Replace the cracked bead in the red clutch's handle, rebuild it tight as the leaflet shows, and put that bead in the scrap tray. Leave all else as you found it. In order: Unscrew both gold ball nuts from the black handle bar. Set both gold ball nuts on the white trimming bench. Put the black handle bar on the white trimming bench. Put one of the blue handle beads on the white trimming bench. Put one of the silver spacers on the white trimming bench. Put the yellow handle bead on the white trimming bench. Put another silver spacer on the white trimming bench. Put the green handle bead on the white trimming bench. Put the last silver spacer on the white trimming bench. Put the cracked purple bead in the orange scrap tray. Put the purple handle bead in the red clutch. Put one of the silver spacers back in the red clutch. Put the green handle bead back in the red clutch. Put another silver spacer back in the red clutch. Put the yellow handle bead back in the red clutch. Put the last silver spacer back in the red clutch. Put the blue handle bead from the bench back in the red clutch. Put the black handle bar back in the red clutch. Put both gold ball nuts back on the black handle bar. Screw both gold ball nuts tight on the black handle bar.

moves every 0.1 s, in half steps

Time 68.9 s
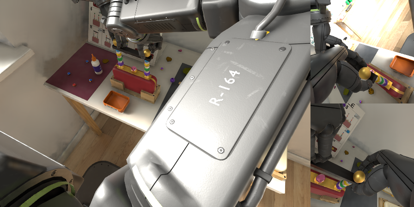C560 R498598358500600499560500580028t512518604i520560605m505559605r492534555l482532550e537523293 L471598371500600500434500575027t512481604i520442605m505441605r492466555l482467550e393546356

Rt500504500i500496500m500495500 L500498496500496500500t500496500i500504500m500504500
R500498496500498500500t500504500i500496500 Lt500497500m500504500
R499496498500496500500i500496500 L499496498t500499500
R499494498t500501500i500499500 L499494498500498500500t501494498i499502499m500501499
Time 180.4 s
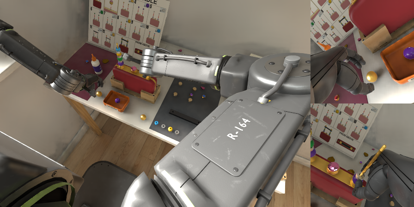C560 R498623359474596512542500591011t515521591i515553592m506537557r492535550l482534546e550548285 L442652356500600499475499403045t513489604i520432605m506432605r492466555l482467550e377564352

R499498498t498490501i498512499m500500503r500500502l500499502
Rt498491500i499512499m500500504l501499502
Rt499496500i499508500m500500504r500500502l501499502
Rt500500499l500499502
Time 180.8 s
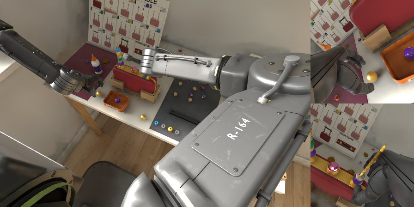C560 R498623359474596512542500591026t513512591i513565592m505537561r492535553l482533548e550548285 L442652356500600499475499403045t513489604i520432605m506432605r492466555l482467550e377564352

Rm500500502r500500502
Rl500500501
hold
Rr500499501
Rl500500501
R503498496
R521492488
R543490474
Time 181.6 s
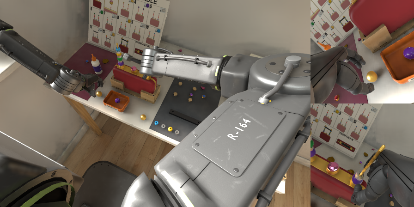C560 R499623359474596512542500591026t513513590i513566592m505537562r492534555l482532550e550548284 L442652356500600499475499403045t513489604i520432605m506432605r492466555l482467550e377564352

R562504452501500502500
R573524430503500505500e550512422
R578544413503500505500e553522406
R578554406504500507500e548528400
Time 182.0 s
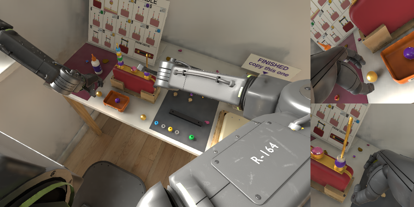C560 R511625349472595513542500591026t513513590i513566592m505537562r492534555l482532550e559549272 L442652356500600499475499403045t513489604i520432605m506432605r492466555l482467550e377564352

R576560403502500508500
R575560401502500508500
R577560400501500506500
R576562398501500506500
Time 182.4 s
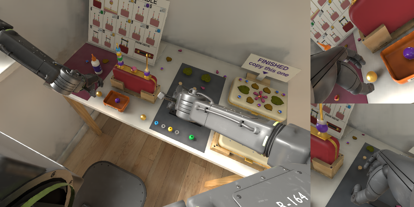C560 R524636332468593515542500591026t513513590i513566592m505537562r492534555l482532550e565555252 L442652356500600499475499403045t513489604i520432605m506432605r492466555l482467550e377564352

R577562400504500507500
R575560401504500507500
R575560404504500507500
R570560408501500506500
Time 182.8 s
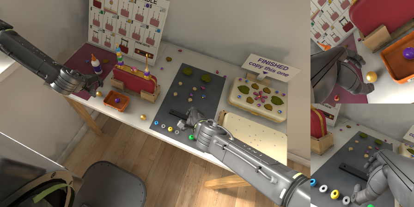C560 R535645318464592517542500591026t513513590i513566592m505537562r492534555l482532550e566559233 L442652355500600499475499403045t513489604i520432605m506432605r492466555l482467550e377564352

R556558428500500504500
R536554450
R518538474501500502500
R507520487
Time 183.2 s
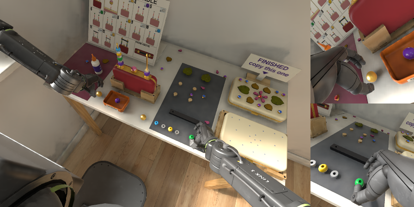C560 R545656306462591517542500591026t513513590i513566592m505537562r492534555l482532550e565563226 L442652355500600499475499403045t513489604i520432605m506432605r492466555l482467550e377564352

hold
hold
hold
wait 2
R496498500
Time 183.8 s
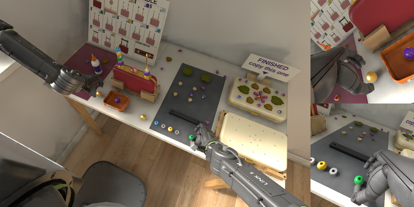C560 R545656305461591518542500591026t513513590i513566592m505537562r492534555l482532550e565564225 L442652356500600499475499403045t513489604i520432605m506432605r492466555l482467550e377564352

hold
hold
hold
R497512499t500502500i500497500
R497526499t501508500i501491500
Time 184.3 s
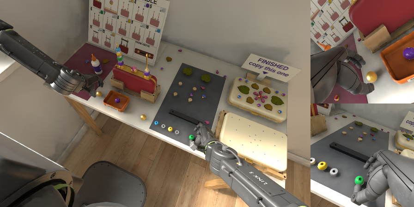C560 R545656305461591518542500591025t513513590i513566592m505537562r492534555l482532550e565565225 L442652356500600499475499403045t513489604i520432605m506432605r492466555l482467550e377564352

R499534498t501511500i501488500
R499532498i501492500
R499520498t501506500i501495500
R497510499t500504500i500497500
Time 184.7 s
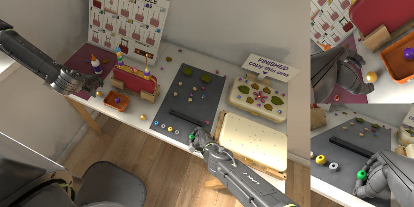C560 R545662305461590518542500591009t514524591i515555592m506537562r492534555l482532550e563569226 L442652356500600499475499403045t513489604i520432605m506432605r492466555l482467550e377564352

Rt499495500i500497499
Rt499497498i501495497m500500498r500500498l501501498
Rt500501498i502492496m500500497
Rt500504498i501494497r500500497
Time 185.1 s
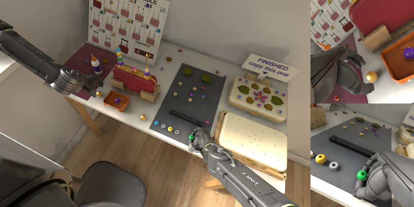C560 R545663305461591518542500591010t514521589i515551590m506537561r492534554l482533549e563570226 L442652356500600499475499403045t513489604i520432605m506432605r492466555l482467550e377564352

Rt500505500i500496500m500500497l500500498
R499496498t500504499i500495499r500500498
R498478501i501494498m500500497r500500498l500500498e508478510
R496456505t500504498i501493497r500500498l501500498e511464508
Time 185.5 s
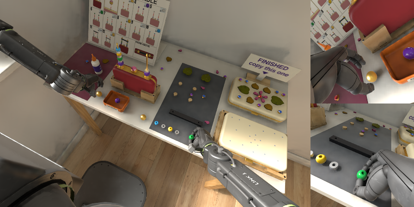C560 R545662305461591518542500591008t515524590i515552592m506537557r492534551l482533547e564569226 L442652355500600499475499403045t513489604i520432605m506432605r492466555l482467550e377564352

R482434521m500500497r500500498e515450519
R464422538i502492497r500500498l500500498
R453416556t500504498i502491496m500500498r500501498
R445414565m500501498l500500498
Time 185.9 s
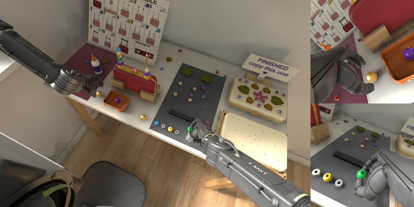C560 R540650311462591518542500591007t515524590i516552592m506537554r492534549l482533544e566560230 L442652355500600499475499403045t513489604i520432605m506432605r492466555l482467550e377564352

R442414569t500503498i501492496r500501499l500501499
R440414570r500501499
R440414570i501493497
R440412570t500502499l500501499
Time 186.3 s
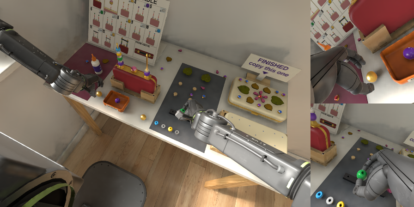C560 R531635323462591518542500591008t515524590i516552592m506538553r492535548l482534543e567553239 L442652356500600499475499403045t513489604i520432605m506432605r492466555l482467550e377564352

R440412570r499501499
R440412570
R440412570t499501498i500494497
R440412570
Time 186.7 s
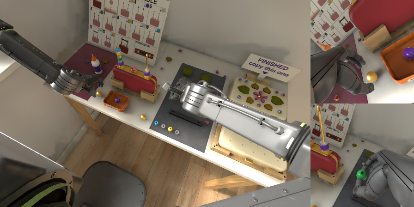C560 R521620336462591518542500591008t515524590i516552592m506538553r491536547l482535543e566547251 L442652356500600499475499403045t513489604i520432605m506432605r492466555l482467550e377564352

R440412570
R442414569t500504499i501493497
R442414569t500505498i501492496
R443418566
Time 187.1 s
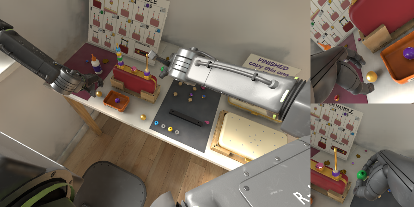C560 R511606348462591517542500591008t514524590i515551592m506538553r491536547l482535543e562539263 L442652356500600499475499403045t513489604i520432605m506432605r492466555l482467550e377564352

R443436554t501507497i502490496
R449460540t501506498
R466482521
R483492510t500504498i501491496
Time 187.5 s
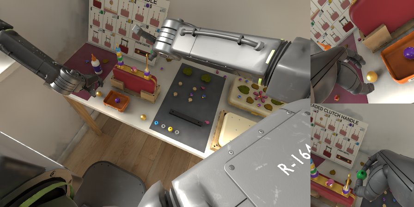C560 R503597356462591517542500591008t515524591i515551592m506538553r491536547l482535543e557534273 L442652356500600499475499403045t513489604i520432605m506432605r492466555l482467550e377564352

Rt500503498i501493497
Rt499502499i501494498
Rt499501499i501495498m500500501r500500501l501499501
Rt499500499m500499502r500499502l501499502
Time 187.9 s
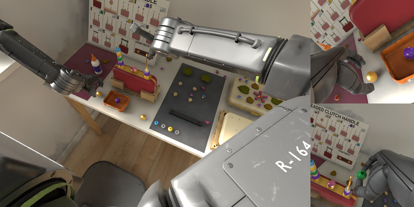C560 R502597357462591518542500591008t515524591i515552593m506538553r491536547l482535543e557535273 L442652356500600499475499403045t513489604i520432605m506432605r492466555l482467550e377564352

Rt499499499i500496498m500499503r500499503l501499503
Rm500499504r500499503l500499503
R501498497t500502499i501495498
R503498496t500506498i501493497m500500501
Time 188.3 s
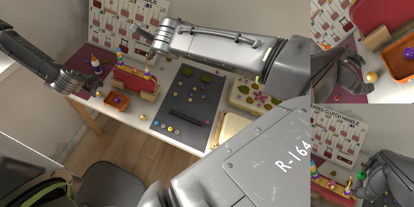C560 R502597357462591518542500591009t514522590i515551592m506536557r491535550l482534546e557535273 L442652356500600499475499403045t513489604i520432605m506432605r492466555l482467550e377564352

Rt501509497i502491495m500501498r500500499l500501499
Rt501506497m500500497r500501498l501501498
Rt500504498i501492496
Rt500503499i501493497m500500498r500501498l500501498
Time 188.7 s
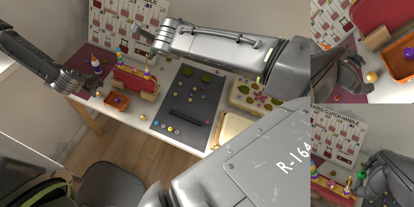C560 R502597357462591518542500591007t515524590i515551592m506537555r491536549l482534545e557535273 L442652356500600499475499403045t513489604i520432605m506432605r492466555l482467550e377564352

Rt500502499i501494497m500501499
R489500501t500501499i501495498m500501500
R476502506t500500499m500500502r500499501l501499501e484496525
R469506510t499500499i501496498r500499502l501499502
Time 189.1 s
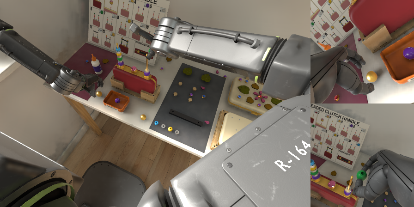C560 R502597357462591518542500591008t515523591i515551592m506537554r491536548l481535543e556535274 L442652356500600499475499403045t513489604i520432605m506432605r492466555l482467550e377564352

R472510511t499500499m500499503r500499503l501499503
R482514505t500503499i501495498
R491516500t500505498i501493497m499500500r500500499l500501500
R496520497t500507497i501492496m500500498l500500498
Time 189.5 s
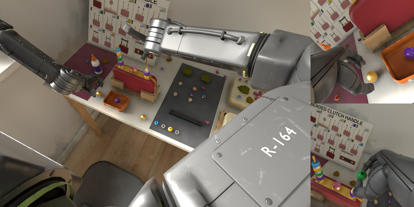C560 R497599359462591517542500591008t515523591i515551592m506536557r492535551l482534546e554535278 L442652356500600499475499403045t513489604i520432605m506432605r492466555l482467550e377564352

R499528498t500505498l500500498
R499542498t500503499i501493497m500500498r500501498l500500498
R499558498t500502499i501494497m500501498
R499570498t500501499i501495498m500501499e495546512
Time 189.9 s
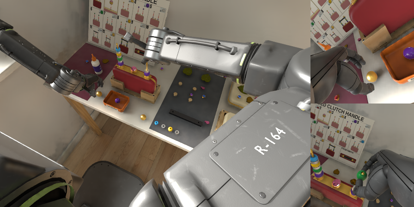C560 R497606359462591518542500591008t515523591i515551592m505537554r492536548l482534544e554540279 L442652356500600499475499403045t513489604i520432605m506432605r492466555l482467550e377564352

R498576497t500500499m500500501r500500501l500500501e493548513
R500570496i501496498m500500502r500499502l501500502
R498554497m500500503
R499534498t500503498i501494497
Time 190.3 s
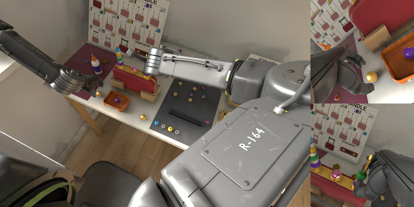C560 R497618359461591517542500591009t515522591i515551592m505537556r492535550l482534545e553548280 L442652356500600499474499403045t513489604i520432605m506432605r492466555l482467550e377564352

Rt500506498i501493497m500500499
Ri501492496r500501498l500500499
Rm500500498l500500498
Rt500504498m500500498
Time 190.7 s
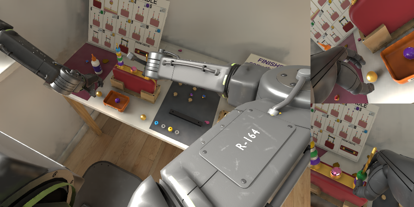C560 R497620359462591518542500591008t515524591i515551592m505537555r492536548l482534544e553550281 L442652356500600499475499403045t513489604i520432605m506432605r492466555l482467550e377564352

Rt500503498i501493497r500501499l500501499
Rt500502499i501495498r500500499
Rt500501500i500498500m500500501r500499500l500500501
Rt500499500i500500499r500500501
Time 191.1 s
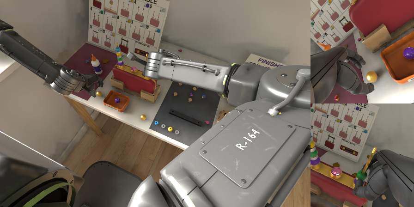C560 R497620359462591518542500591008t515523591i515552593m505537554r492535548l482535544e553550281 L442652356500600499475499403045t513489604i520432605m506432605r492466555l482467550e377564352

Rt500498500i500501500l500499500
Rt500498499i500501499
Rt500497500i500502500
Rt499495500i499507499m500500501r500499501l501500501
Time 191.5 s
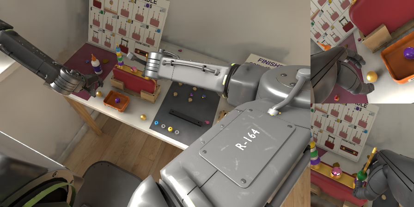C560 R497620359462591518542500591013t515520591i515554592m505537555r492536549l482534544e553550281 L442652356500600499475499403045t513489604i520432605m506432605r492466555l482467550e377564352

Rt499491501i499512499m500499504r500498503l500500502
Rt499495499i499509499m500500505r500500503l500499503
Rm500500505r500500503
Rt500501499m500500504r500500503l501498503
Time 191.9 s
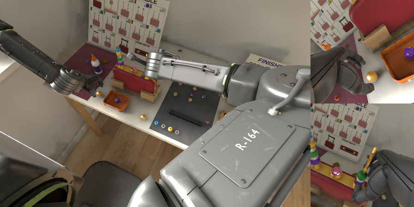C560 R497620359462591518542500591024t514514590i513564591m505537560r492535552l482533547e553550281 L442652356500600499475499403045t513489604i520432605m506432605r492466555l482467550e377564352

Rr500500502
Rr500500502l500500501
Rl500500501
R503498496
R518494488r500499501l500500501
R538492477
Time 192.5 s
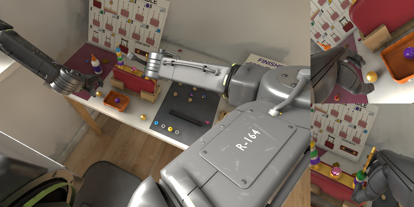C560 R498620359462591518542500591023t514515590i513565591m505537562r492535555l482532549e553550280 L442652356500600499475499403045t513489604i520432605m506432605r492466555l482467550e377564352

R552504458l500501501e532496450
R558524440e535508439
R558546422e535524430
R555560414e534534422
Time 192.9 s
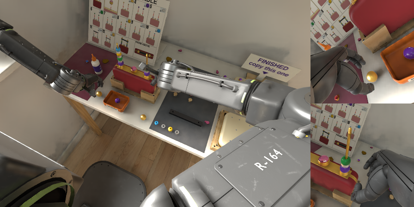C560 R506622352462591518542500591023t514515590i513565591m505537562r492534555l482533550e559551270 L442652356500600499475499403045t513489604i520432605m506432605r492466555l482467550e377564352

R551566410e531536419
R550568408
R550568408
R551568410
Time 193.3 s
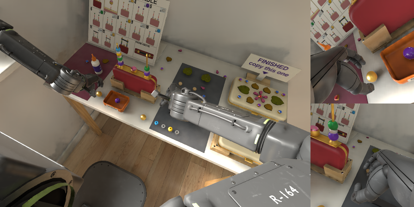C560 R516635335462591518542500591023t514515590i513565591m505537562r492534555l482533550e564557255 L442652356500600499475499403045t513489604i520432605m506432605r492466555l482467550e377564352

R551568410
R550568408
R549568411
R547568415
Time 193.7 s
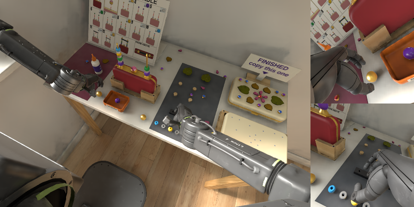C560 R525647319462591518542500591023t514515590i513565591m505537562r492534555l482533550e566563240 L442652356500600499475499403045t513489604i520432605m506432605r492466555l482467550e377564352

R535564435
R522556458e494524481
R509536479
R502518492
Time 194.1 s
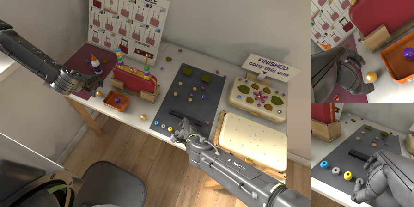C560 R530657311461590518542500591023t514515590i513565591m505537562r492534555l482533550e565567234 L442652355500600499475499403045t513489604i520432605m506432605r492466555l482467550e377564352

hold
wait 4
R498498501
hold
hold
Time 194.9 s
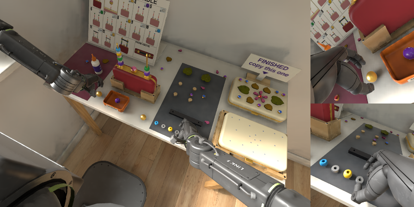C560 R530657310461591518542500591023t514515590i513565591m505537562r492534555l482533550e565567234 L442652356500600499475499403045t513489604i520432605m506432605r492466555l482467550e377564352

R497498499
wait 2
R499512498t500505500i500495500
R500524500t501510500i501489500
R500532500t501510500i501488500
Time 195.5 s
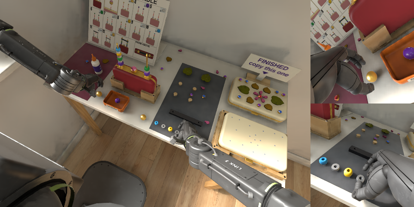C560 R530660311461591518542500591013t514521590i514557591m505537562r492534555l482533550e564568235 L442652356500600499475499403045t513489604i520432605m506432605r492466555l482467550e377564352

R498530501t501507500i501495500
R499522498t500505500i500495500
Rt499496500i500499499
Rt499496500i501495499m500500499r500500499l500500499
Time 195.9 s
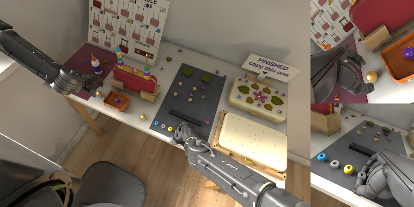C560 R530663311462591518542500591006t515526590i515553591m505537562r492534555l482533550e563571235 L442652355500600499475499403045t513489604i520432605m506432605r492466555l482467550e377564352

Rt499500499i501493497m500500497r500500497l501500498
Rt499502499
Rt499505499i501493498m500500497l501500498
Ri501492498m500500497r500500498l500500498
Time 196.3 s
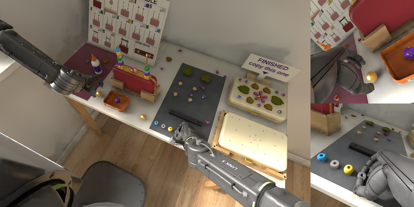C560 R530663311462591518542500591006t515525589i515551590m505537559r492534553l483533548e563571235 L442652355500600499475499403045t513489604i520432605m506432605r492466555l482467550e377564352

R498500497t499505499r500500498l500500498
R496484497
R495460503t500506498i502491497m500500497r500500498l500500498
R485432522t500505498i501493497r500500498
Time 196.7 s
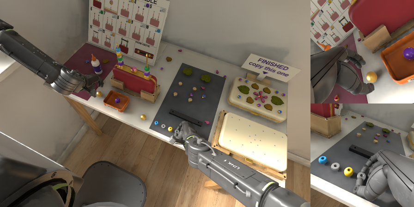C560 R530659311462591518542500591005t515525590i516550592m505537555r492534550l482533545e564570235 L442652356500600499475499403045t513489604i520432605m506432605r492466555l482467550e377564352

R475414541t500502499i501495498r500500498l500501498e513450527
R463406557t500503498i501494497m500501498r500501498e511450544
R459402566t500504498l500501499e508450555
R458402569t500505497i501493496l500501499e504452557
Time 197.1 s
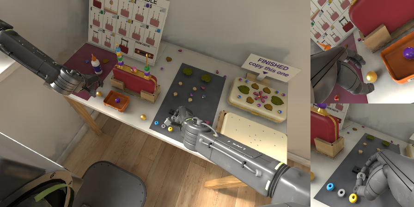C560 R524643321462591518542500591006t515525590i516550592m505538553r492534548l482534544e566561241 L442652356500600499475499403045t513489604i520432605m506432605r492466555l482467550e377564352

R459400571t500506497i501492496r499501499e500450562
R459400571e496448564
R457400572e493448566
R456400570r500501499e490444565
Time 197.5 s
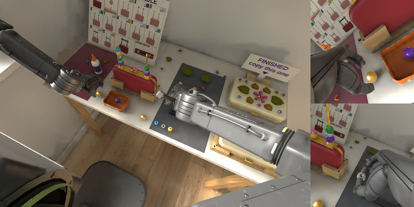C560 R517626334462591518542500591006t515525590i515550592m505538553r491535547l482535543e566552251 L442652356500600499475499403045t513489604i520432605m506432605r492466555l482467550e377564352

R456400570e485442568
R456400570e480438566
R457400572e475436566
R458402569t500505497e470436565
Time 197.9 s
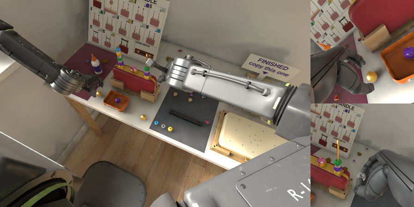C560 R510609346462591517542500591006t515525590i515550592m505538553r492536547l482535543e563542262 L442652356500600499475499403045t513489604i520432605m506432605r492466555l482467550e377564352

R457406567e468438559
R456428556e468454554
R457452542t500502499i501495498e470474549
R468476525t500501499i501496498e481484531
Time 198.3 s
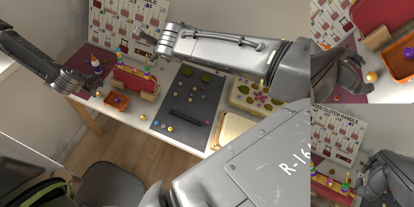C560 R504598355462591517542500591006t515525590i515550592m505538553r492536547l482535543e557533272 L442652356500600499475499403045t513489604i520432605m506432605r492466555l482467550e377564352

Rm500500501r500500501
Rl500500501
hold
hold
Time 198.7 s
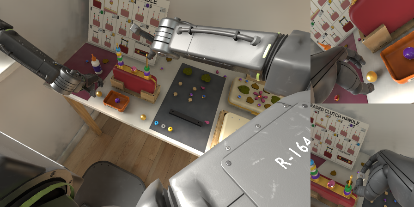C560 R502597357462591518542500591006t515525590i515550592m505538554r492536548l482535544e556533274 L442652356500600499475499403045t513489604i520432605m506432605r492466555l482467550e377564352

hold
hold
R500500496
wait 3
R487500505
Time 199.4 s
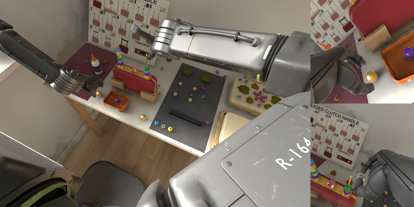C560 R502598357462591518542500591006t515525590i515550592m505538554r492536548l482535544e556533274 L442652356500600499475499403045t513489604i520432605m506432605r492466555l482467550e377564352

R476502514
R472506516
R479510512
R487514505
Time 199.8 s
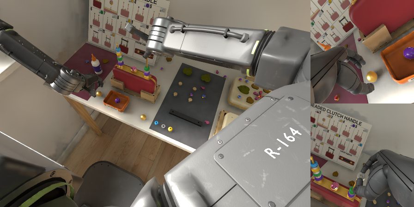C560 R498599359462591517542500591006t515525590i515550592m505538554r492536548l482535544e554534277 L442652356500600499475499403045t513489604i520432605m506432605r492466555l482467550e377564352

R495516498
R498518497
R501522497
R499536498
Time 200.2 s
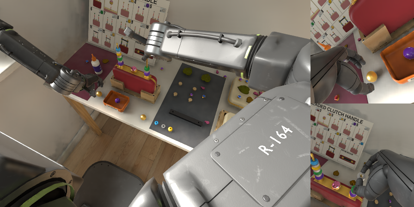C560 R498602359462591518542500591006t515525590i515550592m505538554r492536548l482535544e554536278 L442652356500600499475499403045t513489604i520432605m506432605r492466555l482467550e377564352

R499552498
R499562498e497538511
R501562497e493536513
R501552497
